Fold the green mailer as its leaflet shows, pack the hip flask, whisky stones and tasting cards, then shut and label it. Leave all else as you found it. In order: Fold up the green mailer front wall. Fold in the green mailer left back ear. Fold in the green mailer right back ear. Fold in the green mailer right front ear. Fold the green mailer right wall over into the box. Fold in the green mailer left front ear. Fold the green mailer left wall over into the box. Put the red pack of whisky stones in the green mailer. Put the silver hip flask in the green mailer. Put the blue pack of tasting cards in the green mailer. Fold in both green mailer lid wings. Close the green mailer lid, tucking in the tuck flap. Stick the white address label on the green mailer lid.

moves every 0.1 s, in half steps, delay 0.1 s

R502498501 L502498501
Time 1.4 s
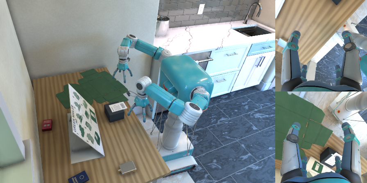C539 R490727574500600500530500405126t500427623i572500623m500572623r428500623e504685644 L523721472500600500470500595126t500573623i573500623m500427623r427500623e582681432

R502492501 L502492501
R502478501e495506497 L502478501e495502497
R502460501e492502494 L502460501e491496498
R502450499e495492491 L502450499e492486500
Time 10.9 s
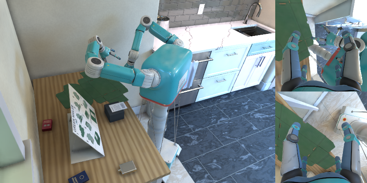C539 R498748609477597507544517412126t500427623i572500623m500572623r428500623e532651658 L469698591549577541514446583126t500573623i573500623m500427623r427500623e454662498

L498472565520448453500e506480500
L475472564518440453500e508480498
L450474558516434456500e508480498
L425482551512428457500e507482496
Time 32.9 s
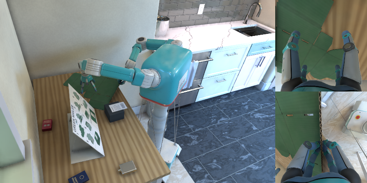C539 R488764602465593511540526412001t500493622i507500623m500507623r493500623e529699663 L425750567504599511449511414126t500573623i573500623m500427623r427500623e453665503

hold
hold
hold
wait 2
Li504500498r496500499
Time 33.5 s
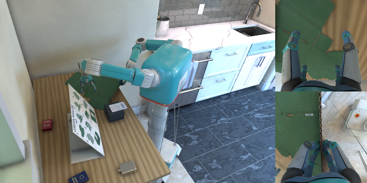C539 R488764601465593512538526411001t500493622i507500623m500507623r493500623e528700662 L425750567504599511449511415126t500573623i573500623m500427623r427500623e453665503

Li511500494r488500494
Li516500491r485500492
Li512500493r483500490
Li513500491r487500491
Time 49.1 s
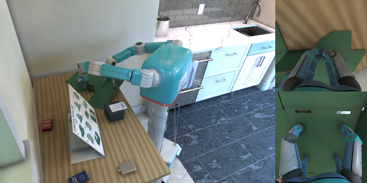C539 R466771610500600501545501411118t500434624i565500623m500566623r433500623e524703649 L413763585488599508411493456002t500507624i508500624m500492624r493500625e452679525

L522492498499502502500t500494497i492500496
Rr502500500 L517490495m500508496
Rm500499501 L517484495502502501500
Ri500500501 L517478493503502503500
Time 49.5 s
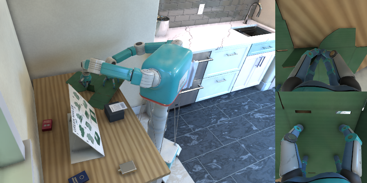C539 R466771610500600501545501411118t500434624i565500623m500566623r433500623e524703649 L416761585487599508410492457001t500507624i507500624m500493624r494500625e452676523

Rr502500501 L519476492503500503500e503466482
Rt500499500 L522476491503500503500r508500496
Ri500500499r502500501 L524476491503502503500m500506497
Rt500499499 L528476490505502503500t500495497i494500497m500506497
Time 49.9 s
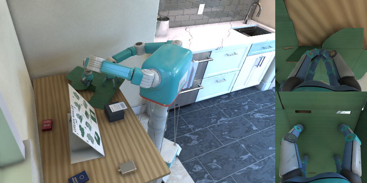C539 R466771609500600501546501411119t500434624i566500624m500566623r434500623e524704650 L421756583484598511410490457001t500507624i506500624m500493624r494500625e452669518

Rr502500501 L532480489m500506496
L536484487503502503500
Ri499500501 L540486486501502504500i495500497
Rr503500501 L544490485501502504500
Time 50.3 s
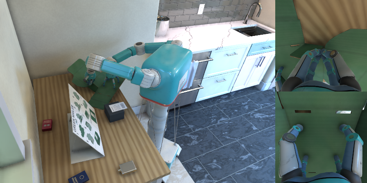C539 R466771609500600500546500411119t500434623i566500623m500566623r434500623e524704650 L427751581480597515410488458001t500508624i505500623m500492624r494500625e453663513

Rt500500501 L547496482501502504500t500495497
L549504482501500504500i496500497m500506496e507476488
Rm500498500 L549510482501500504500
Rt500501500 L551518481499500504500t500496497
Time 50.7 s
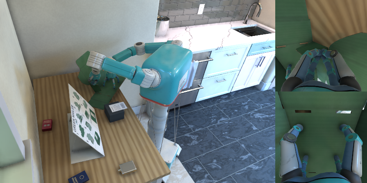C539 R466771609500600501546501411119t500434623i566500623m500566623r434500623e524704650 L436749578476596517410485458002t500508624i505500622m500492623r494500625e455657510

L545524483499498504500i497500499m500506497
Ri498500501 L532528489499490502500
L518530497498482501500
Rm500498501 L506528505498472501500
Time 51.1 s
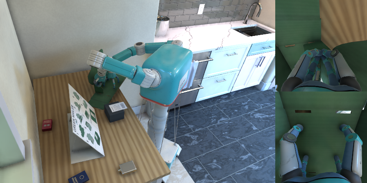C539 R466771609500600501546501411119t500434623i566500623m500566623r434500623e524704649 L443751577472595516414482452003t500508623i505500621m500491623r494500624e455657511

L500526506498464499500r507500497
L496526507498460499500t500496498r506500497
L496526507498460499500i498500500e500516542
L494526508497460497500
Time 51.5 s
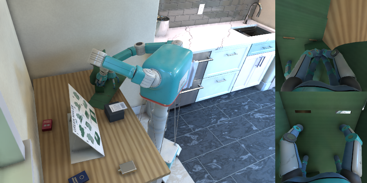C539 R466771609500600501546501411119t500434623i566500623m500566623r434500623e524704649 L444752579468594509430483431003t500508623i505500621m500491623r495500624e455658518

L492526507497458497500r506500497
Rt500501501 L492526507498460499500
Ri498500501 L493528504496464499500t500497498
Rr504500502 L500530500497472497500i499500500
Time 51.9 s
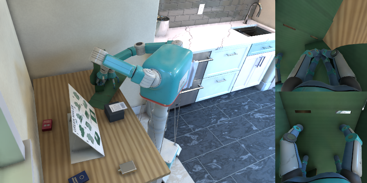C539 R466771609500600501546501411119t500434623i566500623m500566623r434500623e524704649 L444752581467594501449483416003t500508623i505500621m500491623r494500624e456659522

L503530495497482497500
L495530497m500506497r506500497
Rr504500501 L487528500
Lr505500497
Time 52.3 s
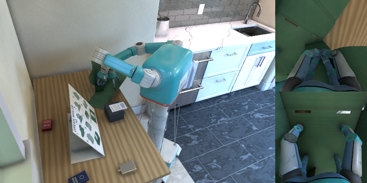C539 R466771609500600501546501411118t500434624i566500623m500566623r434500624e524704650 L444752582467594497458482411003t500508623i505500620m500491623r494500623e456660526

Lt500497498i499500500
Lr506500498
Rt500502500m500498501
R504508507t500506499i494500500m500493500r507500500 Lr505500498
R512476519t500512500i488500500m500488500r512500500 L496526493
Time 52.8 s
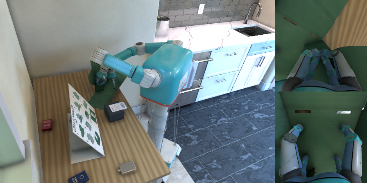C539 R466771609500600501546501411118t500434623i566500623m500566623r434500623e524704650 L444752582467594497458483411003t500508622i505500620m500492623r494500623e456660525

R518444534500506500500t500511500i488500500 L496522493i500500501r506500498
R519428544500514506500t500508500i489500500m500489500r511500500 L496520493497498497500m500505498
R520438548498524509500i488500500m500488500r511500500 Lt500497498
R518458547499532511500t500504500i488500500m500488500r511500500 Lr506500497
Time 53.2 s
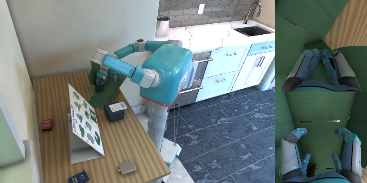C539 R471760617497600501539502408092t500447623i552500623m500552623r447500623e528698663 L443752582468595497458483411003t500509622i504500619m500492623r494500624e456660525

R516478541499536511500t500505500i490500500m500489500r511500500
R515488537499538511500t500507500i495500500m500495500r505500500 Lt500497499
R513490536499536511500t500508500i496500500m500496500r505500500
R513490536500536513500t500508500i498500500
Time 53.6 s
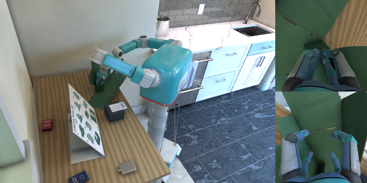C539 R474756626489599502513503401075t500453623i542500623m500541623r458500623e534697674 L443752582468595497459483411004t500509622i504500619m500492623r494500624e456660525

R513490536500536513500t500506499i485500497m500485497r515500497
R513492536499538511500t500500499i499500500m500499500r501500500e527492534 Li501500501m500504498
R512496540499536511500t500501500
R509502554500536513500
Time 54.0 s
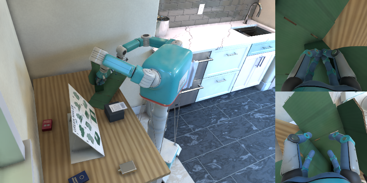C539 R477754634480598505485502401063t500459622i535500623m500535623r465500623e540696681 L443752582468595497459483411004t500509623i504500619m500492623r494500624e456660525

R505514567499532511500
R496532580499518504500
R491542578
R493528548500500500500 Lt500497498
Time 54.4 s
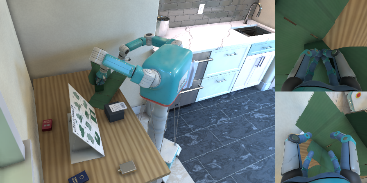C539 R478757647476597509468500405066t500460623i539500623m500539623r461500623e547698687 L443752582468595497459483411004t500509623i504500619m500491622r494500624e456660525

hold
hold
hold
R498500499
R488502501
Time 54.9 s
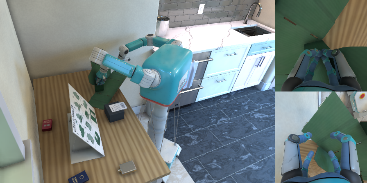C539 R477761653476597509468500405066t500460623i539500623m500539623r460500623e549699689 L443752582468595497459483411004t500509622i504500619m500492622r494500624e456660525

R460510507
R441516505
R444516481
R465512460
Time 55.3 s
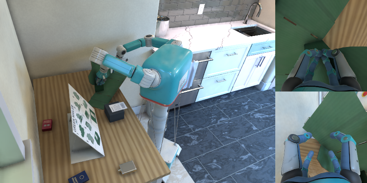C539 R469763654476597509468500405066t500460623i539500623m500539623r460500623e543701682 L443752582468595497459483411004t500509622i504500619m500492622r494500624e456660525

R495508454
R523506458
R541502463
R546500466
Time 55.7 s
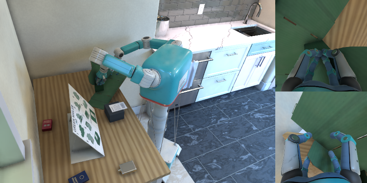C539 R470765644476597509468501405066t500460623i539500623m500539623r460500623e542703680 L443752582468595497459483411004t500509622i504500619m500492622r494500624e456660525

R543500461
R532500451r502500499
R519500444r503500499
R506500442r504500499
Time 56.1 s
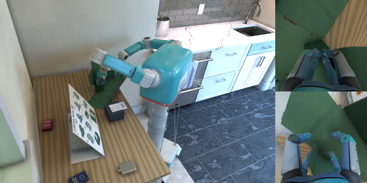C539 R477765637475597509468500405066t500460623i539500623m500539623r458500623e542704681 L443752582468595497459483411004t500509622i504500619m500492622r494500624e456660525

R493498442
R481498443r503500500e467498458
R468498449
R459498458
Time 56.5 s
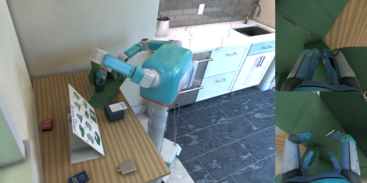C539 R476765623476597509468500405066t500460623i539500623m500539623r461500623e535705671 L443752582468595497459483411004t500509622i504500619m500492622r494500624e456660525

R449500467
R456496479 Lm500503498
R494488500r499500501
R530480516r498500501 Li502500502
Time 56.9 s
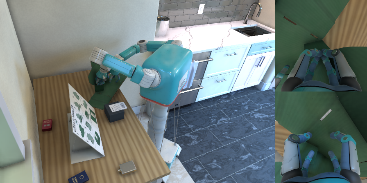C539 R467765617476597509468500405066t500460623i539500623m500539623r463500623e530704664 L443752582468595497458483411004t500509622i504500618m500491622r494500624e456660525

R547474524
R547468526r498500500
R542458531r498500500
R539452534r499500500
